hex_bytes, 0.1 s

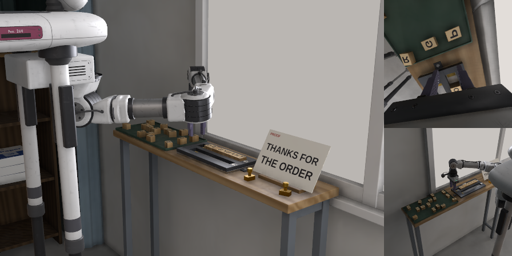R 19 500 1862, 0 100 0, 87 0 49, 42. Base. Camera 564, 0 25 97, 100 0 0

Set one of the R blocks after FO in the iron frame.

9237D57FF8017FC8779EE800800800
